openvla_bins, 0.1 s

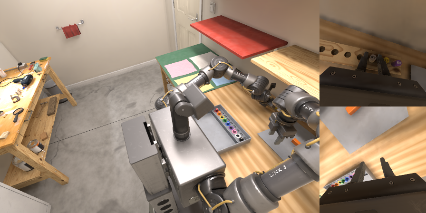R 541 146 755, 16 70 70, -1 71 -71, 44. L 734 -21 1038, 76 22 61, 39 60 -70, 26. Base. Camera 860, -16 -70 -70

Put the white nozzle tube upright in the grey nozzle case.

128 128 128 128 128 128 101 128 128 128 128 128 129 55 128 128 128
